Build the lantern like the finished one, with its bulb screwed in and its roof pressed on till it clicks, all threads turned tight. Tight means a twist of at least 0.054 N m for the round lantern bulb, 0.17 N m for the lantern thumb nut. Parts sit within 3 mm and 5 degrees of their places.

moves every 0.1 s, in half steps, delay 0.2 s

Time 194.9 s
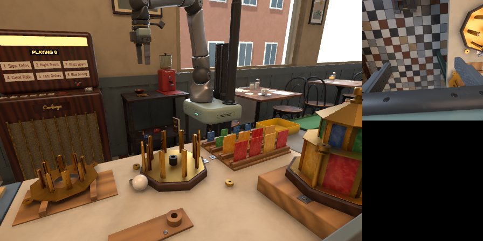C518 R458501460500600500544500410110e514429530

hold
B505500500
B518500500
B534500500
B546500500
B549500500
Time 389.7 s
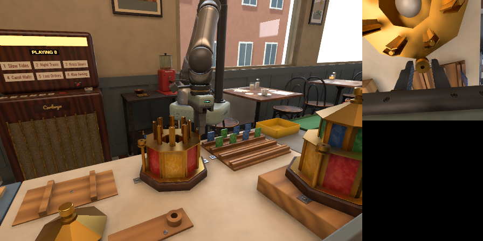C518 R512555403500600500459500591030e527446476

R498500499501430498500
R500498500501462498500
R500500500500488500500
hold
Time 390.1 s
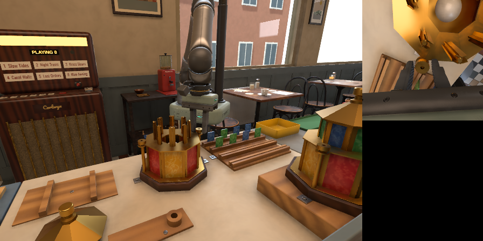C518 R512556403500600500414500551030e521445476

hold
R500500500500500500469
hold
hold
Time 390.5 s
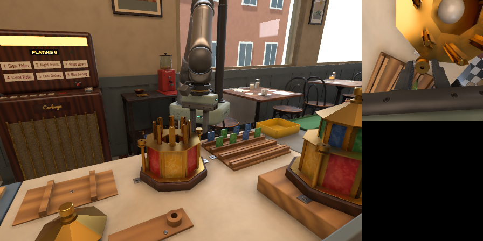C518 R512556403500600500413500549025e520445476

hold
R500500500500504500500
R500500500500524500500e515502501
R500500500500550500500
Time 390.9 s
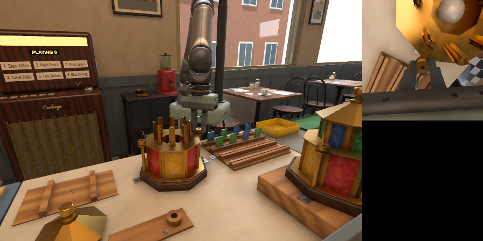C518 R512556403500600500413500549021e520445476

R500500500500578500500
R500500500500600500500
R500500500500608500500e536510500
R500500500500610500500
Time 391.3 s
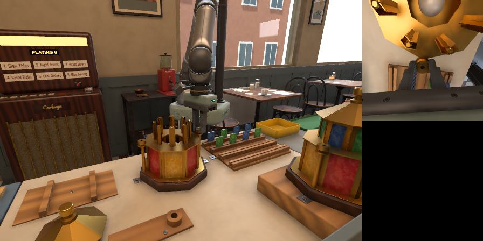C518 R512556403500600500444500583021e524446476

R500500500500612500500
R500500500499612502500e539514499
R499500502499612502500
R499500502500610500500e541516498
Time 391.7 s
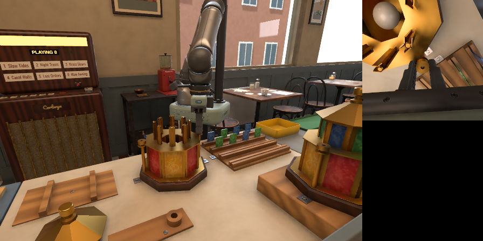C518 R512556403500600500525500597021e531448476

R499500502500610500500
R499500502502612501500
R499500502502612501500e541524498
R499500502502610501500
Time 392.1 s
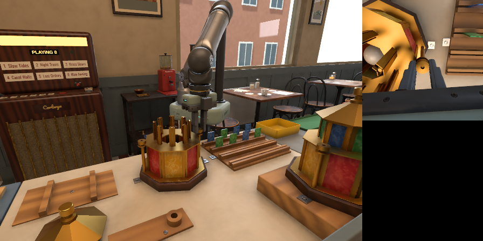C518 R512556403500600500589500545021e540451476

R501500503500610500500e540528495
R501500503500610500500
R501500503500610500500
R502500501500612500500e538532495
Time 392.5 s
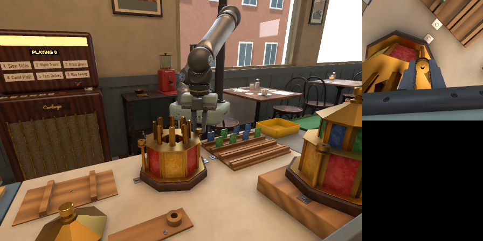C518 R512556403500600500593500462021e548457475

R502500501500612500500
R502500501500612500500e534536493
R502500501500612500500
R502500501500610500500e530536494
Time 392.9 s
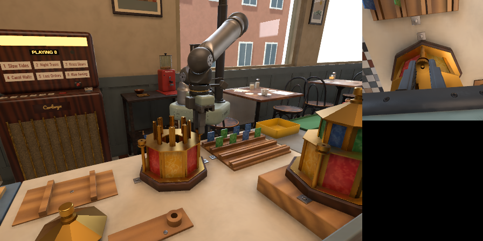C518 R512556403500600500532500405021e556463474

R502500501500610500500
R502500501500608500500e525536494
R502500501500592500500
R503500499500570500500
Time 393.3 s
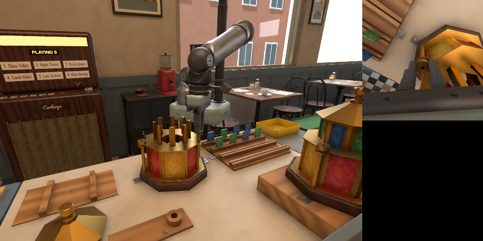C518 R512556403500600500450500413021e563471473

R503500499500540500500e510514497
hold
hold
hold
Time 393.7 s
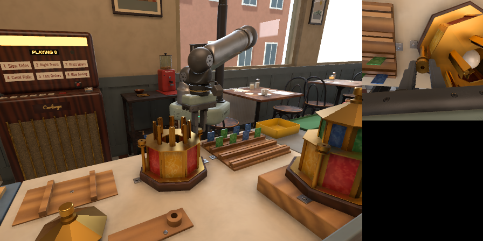C518 R512556403500600500418500443021e566476472

R500500500500500500500
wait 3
R500500500500500500510
hold
hold
R500500500
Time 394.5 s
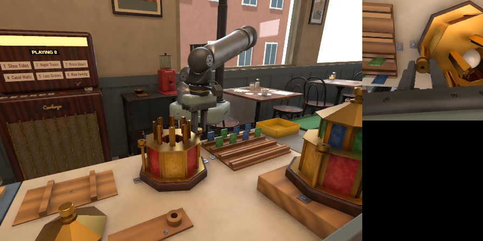C518 R512556403500600500418500443031e567476472

R500500500500490500500
R500500500500468500500
R500500500500442500500
R500500500500414500500e482474502
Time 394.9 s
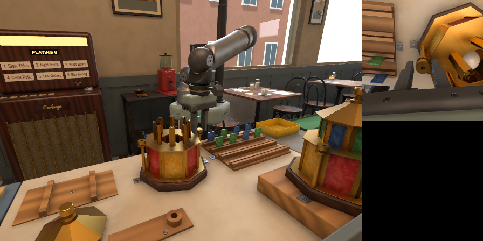C518 R512556403500600500421500438031e566476472

R500500500501396498500
R500500500500390500500e473466505
R500498500500388500500
R502500501500388500500e471468504
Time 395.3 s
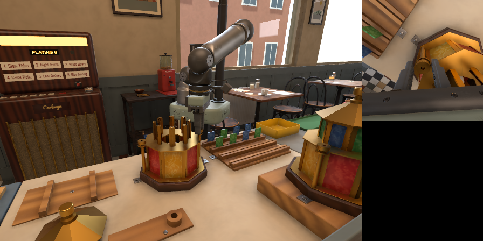C518 R512556403500600500478500403031e562470473

R498500499500388500500
R500500500500390500500e469470504
R500498500500390500500
R500500500500388500500
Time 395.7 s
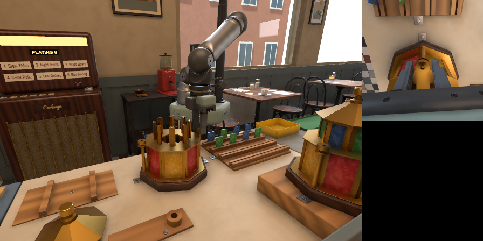C518 R512556403500600500559500419031e555462474

R500500500500388500500e464474504
R500500500500390500500
R500500500500390500500
R497498501500390500500e463478502
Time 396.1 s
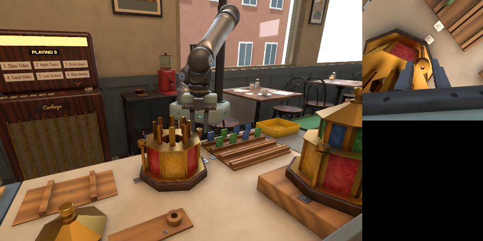C518 R512556403500600500600500492031e547456475

R500500500500390500500
R502502501500388500500
R498500499500388500500e465484502
R500498500500390500500
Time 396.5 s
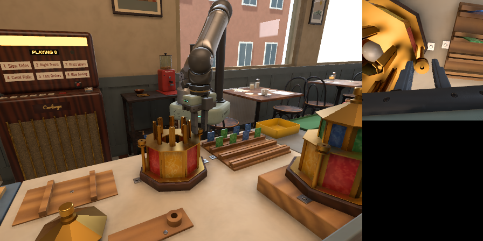C518 R512556403500600500572500569031e539451476

R502500501500390500500
R497500501500388500500e467488503
R500500500500388500500
R503500499500390500500
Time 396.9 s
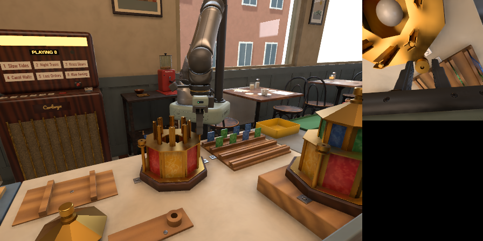C518 R512556403500600500495500600031e530447476

R498498499500396500500e470492502
R498500499500414500500
R502502501500440500500
R500500500501470498500
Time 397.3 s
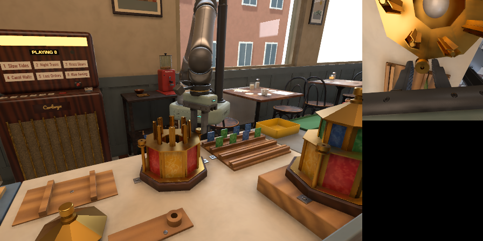C518 R512556403499600500424500565031e523446476

hold
R500500500500500500500
hold
R500500500500500500469
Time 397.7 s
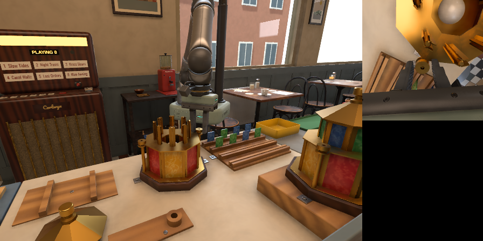C518 R512556403500600500412500548031e520445476

hold
hold
hold
R500500500500508500500
R500500500500532500500
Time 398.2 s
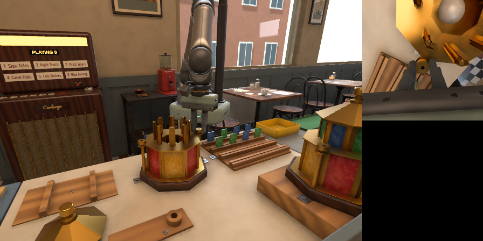C518 R512556403500600500412500548022e521445476

R500500500500558500500e521504501
R500500500500584500500
R500500500500602500500
R500500500500608500500e539508499
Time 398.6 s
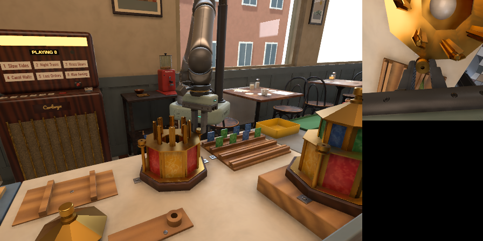C518 R512556403500600500426500568022e523446476

R500500500499610502500
R500500500499610502500
R500500500500610500500e536514500
R500500500500612500500
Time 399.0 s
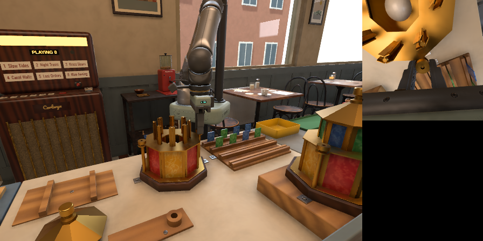C518 R512556403500600500498500600022e530447476

R500500500500610500500
R499500502500610500500e541520498
R499500502500610500500
R499500502502610501500
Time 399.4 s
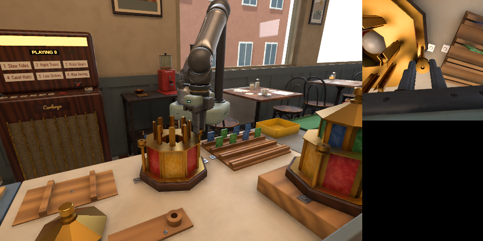C518 R512556403500600500574500567022e538450476

R499500502502610501500e540526495
R500500500500610500500
R502500501500610500500
R502500501500610500500e538530495
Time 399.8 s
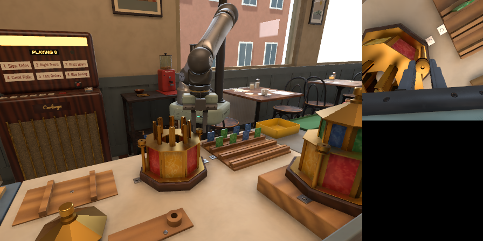C518 R512556403500600500599500490022e547456475

R502500501500610500500
R502500501500610500500e536536494
R502500501500602500500
R502500501500584500500
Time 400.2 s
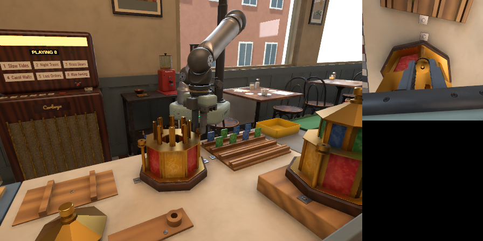C518 R512556403500600500558500418022e555462474

R502500501500568500500e518522496
R502500501500560500500
R502500501500558500500
R502500501500558500500e516522497
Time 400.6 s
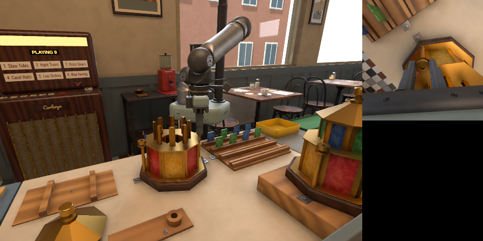C518 R512556403500600500495500400022e561468473

R502500501500560500500
R502500501500560500500
R500500500500560500500
R499500502500560500500e513522494
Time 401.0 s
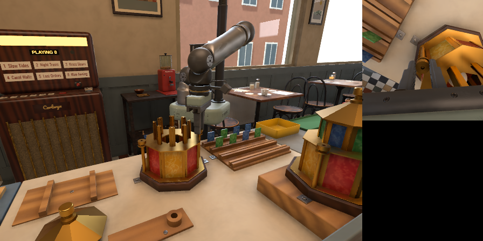C518 R512556403500600500453500412023e564472473

R499500502500552500500
R499500502500528500500
hold
hold
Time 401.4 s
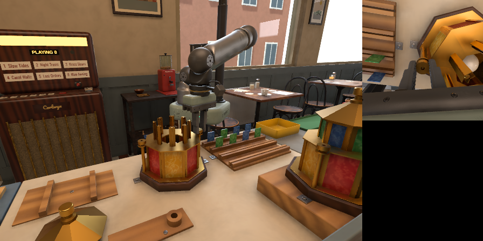C518 R512556402500600500421499439021e567476472

R499500502501504498510
hold
R499500502500502500500
hold
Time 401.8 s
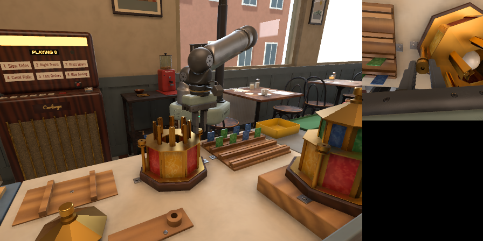C518 R512556403500600499418500442021e566476472

hold
hold
R500494500
R500478500
R502464501
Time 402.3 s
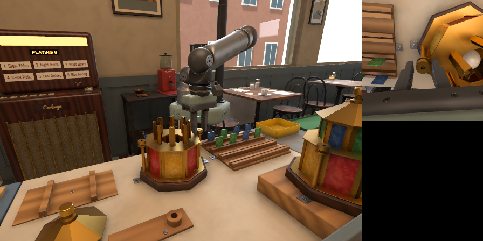C518 R512556403500600499418500443031e567476472

R506462506500498500500
R511470510500492500500
R516484514502480501500e508488518
R520500520502464501500e512490521
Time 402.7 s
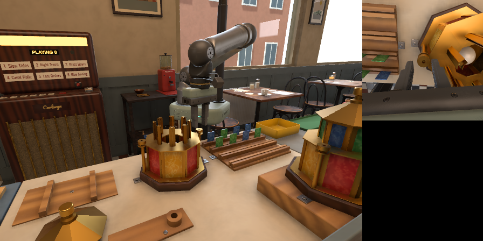C518 R513550403500600499418500442031e566473474

R525514526500450500500e511484527
R530520530500442500500
R532524530500440500500
R530524530500440500500
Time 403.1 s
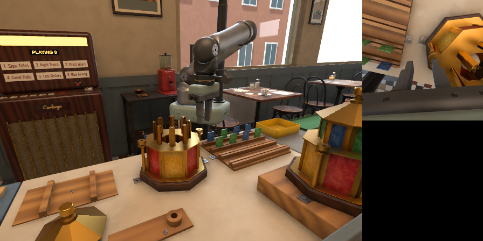C518 R517549408500600500436500423031e568470480

R528522529500438500500e503480527
R528520527500438500500e502482524
R530522528500438500500e499480525
R530524530500440500500e498480525
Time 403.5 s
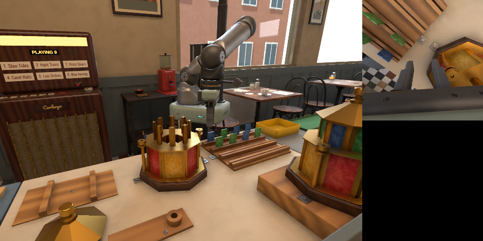C518 R524554414500600500478500403031e569464486

R532526530500442500500e496480522
R528526527500446500500e498484518
R520524520500460500500
R514528514502476501500
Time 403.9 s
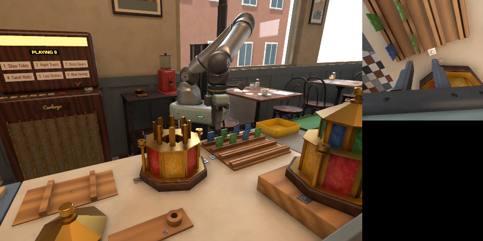C518 R531560421500600500524500403031e569460492

R511540510502490501500
R508550507500498500500
R503548503
R499536502
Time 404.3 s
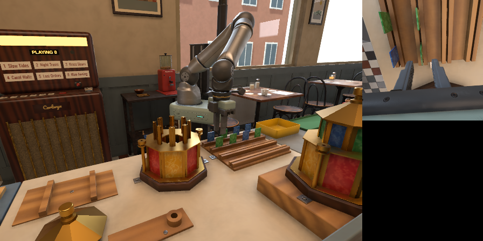C518 R534566424500600500544500410031e569460492

R500518500
R500504500
hold
hold
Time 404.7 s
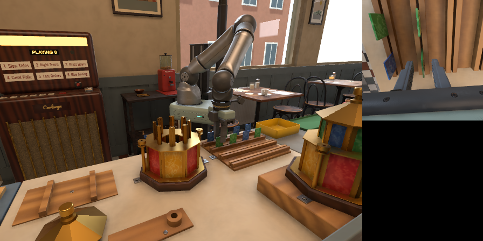C518 R535574425500600500544500410031e570463489

R500500500500500500469
hold
hold
hold
R500494500
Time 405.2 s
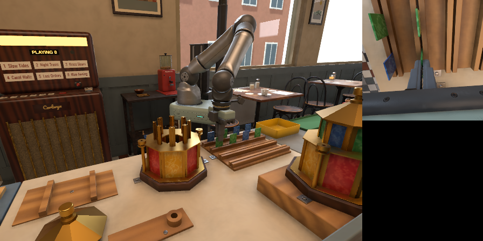C518 R535574425500600500544500410002e570463489

R500478500e500494511
R500456500e499484521
R500430500e492470533
R500410500e486462540
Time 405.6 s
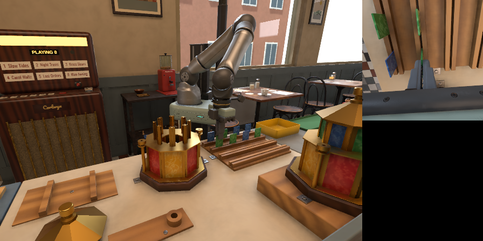C518 R535571425500600500544500410001e570462490

R498400499e483460543
R494400494e479464535
R483404483500502500500e477472517
R467414469500506500500e477484494
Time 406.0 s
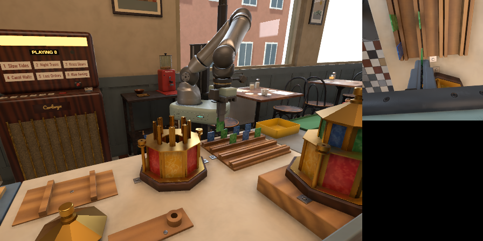C518 R535551425500600500544500410001e567454499

R449432452500520500500
R438450442502530501500
R430468434500536500500
R427478431500538500500
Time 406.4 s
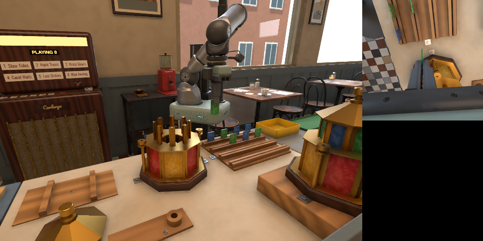C518 R526533417500600500534500406001e562450498

R425482431500538500500e470536419
R425482431498540499500e465538421
R425482431498540499500e455536424
R424482432500538500500e445536427
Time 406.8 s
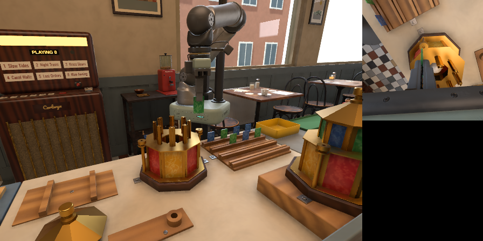C518 R510528401500600501505501400001e556457481

R427480431499536502500e438538431
R432486435497530501500e434538436
R442500447498522499500
R459516462498516499500
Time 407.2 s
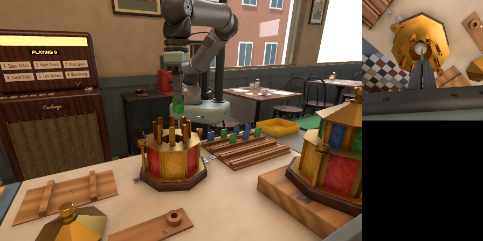C518 R493524386500600501477500403001e544465464

R478528479
R492530493
R498518499
hold
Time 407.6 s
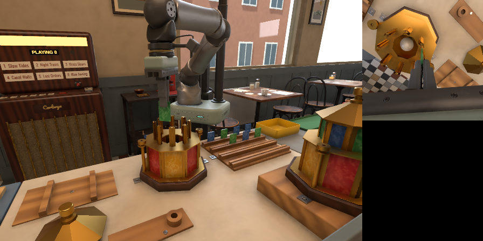C518 R485528379500600500468500405001e534471456

hold
hold
R500506500
R499514502
R499518502
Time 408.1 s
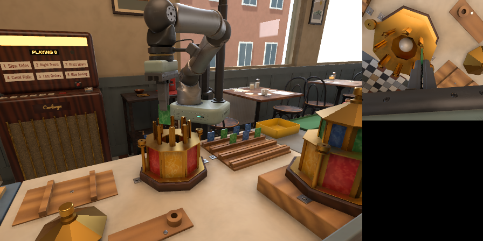C518 R485529379500600500468500405001e534472455

R500522500
R500534500
R500546500e510520491
R500550500e510524489
